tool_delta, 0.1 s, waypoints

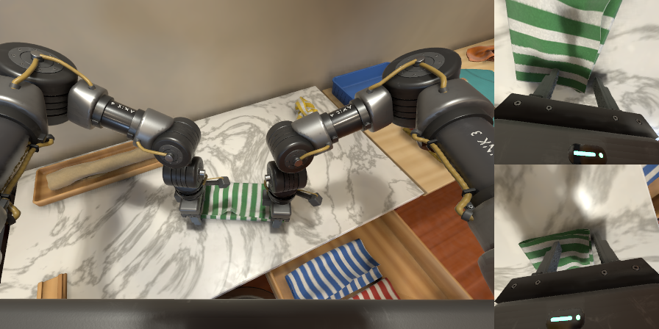R 85 625 271, 0 100 0, -4 0 -100, 61. L -142 625 282, -1 100 1, -3 1 -100, 65. Base. Head 0 54. Camera 1460, 0 81 58, 100 0 0

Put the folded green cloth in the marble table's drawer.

R500497502499500500498 L500497502499500500498 B500500500 E501500
